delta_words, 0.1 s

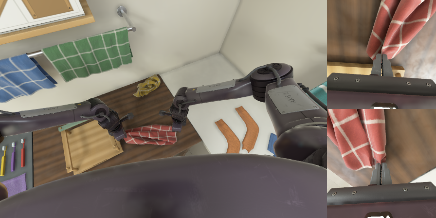R 75 741 295, 0 100 -1, 16 1 99, 2. L -222 724 247, 7 100 3, 46 -1 -89, 2. Base. Head -8 60. Camera 1557, 0 87 50, 100 0 0

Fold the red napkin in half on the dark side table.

R left 1 up 7 away 4 ccw 1 open 1 L up 6 open 1 B500500500
